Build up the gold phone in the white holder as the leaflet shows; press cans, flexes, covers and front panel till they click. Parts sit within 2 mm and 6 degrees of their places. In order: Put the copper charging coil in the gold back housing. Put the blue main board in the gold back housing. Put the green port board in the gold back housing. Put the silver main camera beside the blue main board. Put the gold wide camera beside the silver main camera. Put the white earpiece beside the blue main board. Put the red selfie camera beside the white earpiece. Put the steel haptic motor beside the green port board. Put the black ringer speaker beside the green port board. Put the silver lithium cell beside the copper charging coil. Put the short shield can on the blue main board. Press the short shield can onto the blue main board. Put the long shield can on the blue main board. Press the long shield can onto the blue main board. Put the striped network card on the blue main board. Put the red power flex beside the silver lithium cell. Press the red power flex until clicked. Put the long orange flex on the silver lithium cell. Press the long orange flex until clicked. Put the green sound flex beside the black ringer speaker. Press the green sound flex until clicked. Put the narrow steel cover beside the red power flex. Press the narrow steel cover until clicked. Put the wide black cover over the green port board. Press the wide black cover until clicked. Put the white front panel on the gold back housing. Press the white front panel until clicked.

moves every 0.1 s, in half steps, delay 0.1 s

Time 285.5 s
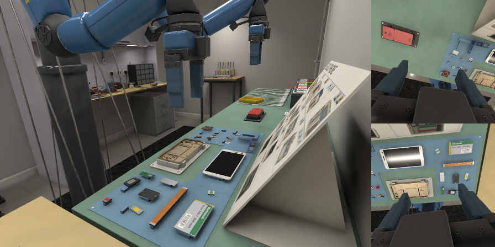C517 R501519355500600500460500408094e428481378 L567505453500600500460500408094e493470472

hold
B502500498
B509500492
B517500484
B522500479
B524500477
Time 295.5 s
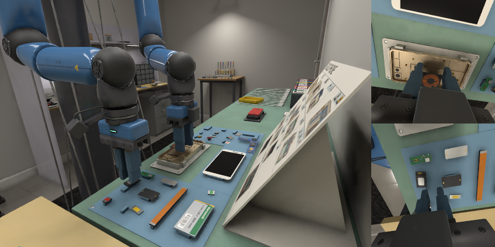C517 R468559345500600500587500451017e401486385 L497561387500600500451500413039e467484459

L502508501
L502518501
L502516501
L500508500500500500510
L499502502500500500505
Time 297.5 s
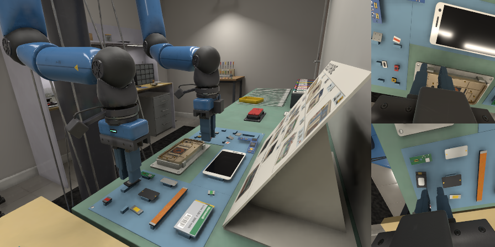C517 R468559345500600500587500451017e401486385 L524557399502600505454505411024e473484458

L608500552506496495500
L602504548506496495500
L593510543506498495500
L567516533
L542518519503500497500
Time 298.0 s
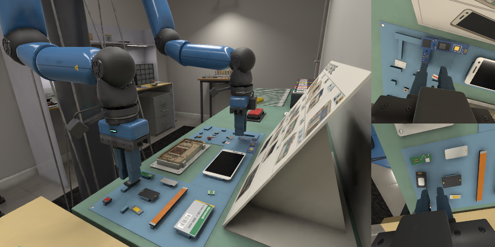C517 R468559345500600500587500451017e401486385 L548560411504600509456510411024e485480454

L519512508
hold
hold
L500498500
L501502502
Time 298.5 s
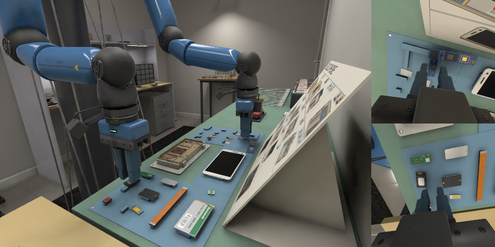C517 R468559345500600500587500451017e401486385 L549561411505599510456511411024e487479454

L501514502500498500500
L499526504
L499522504
L499512502
L500504500501500498500
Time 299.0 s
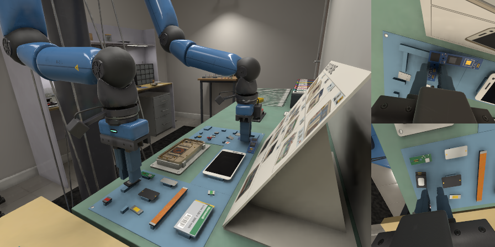C517 R468559345500600500587500451017e401486385 L549566412505599510457511410024e488479453

hold
hold
L500500500500500500488
hold
hold
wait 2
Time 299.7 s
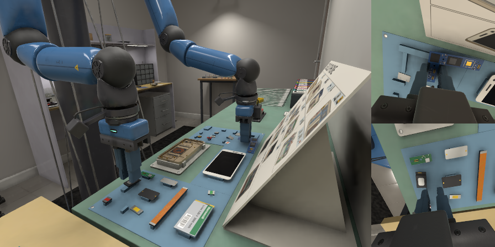C517 R468559345500600500587500451017e401486385 L549566412506599510457512411016e488479453

hold
hold
L500500500500500500496
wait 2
L498486499
L497474497
L487470496499500502500
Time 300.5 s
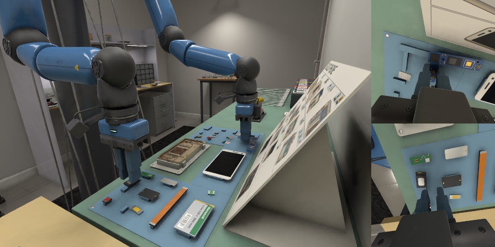C517 R468559345500600500587500451017e401486385 L549563411506599510457512410015e487479454

L471472493
L443474487498502501500
L419480484495504503500
L403490481494504505500
L398498479494504505500
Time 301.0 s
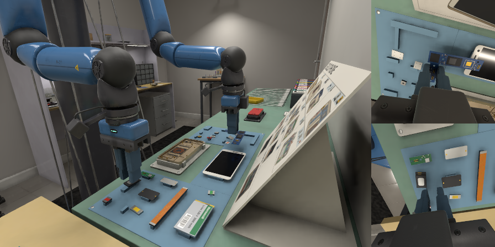C517 R468559345500600500587500451017e401486385 L529557407504600506454507411015e475484460

L398500479494504505500
L398500479492502506500
L402502478492502506500
L412506481494504505500
L433514486
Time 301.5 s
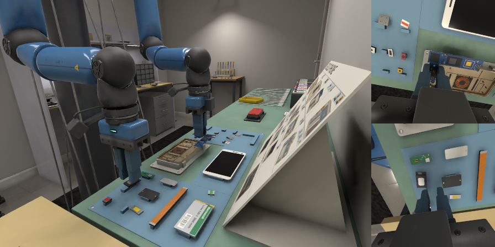C517 R468559345500600500587500451017e401486385 L505558403501600501452502412015e464486469

L459518491498502501500
L483514495498500501500
hold
L500500500
hold
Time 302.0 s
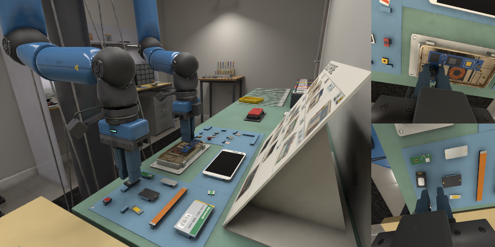C517 R468559345500600500587500451017e401486385 L500560401500600500451500413015e463486471

L500500500
L500510500
L502518501
L502514499
L501508498500500500510
L500502500500500500505
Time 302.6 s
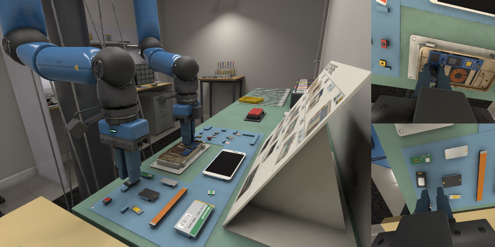C517 R468559345500600500587500451017e401486385 L500563401500600500451500413015e464486470

hold
hold
hold
hold
L500500500
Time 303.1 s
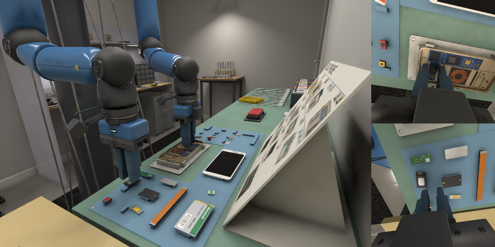C517 R468559345500600500587500451017e401486385 L500564401500600500451500413020e464486470

hold
hold
R504500507 L500490500
R511502518 L501480502
R519506533 L509474513500502500500
R525506547 L519474527500504500500
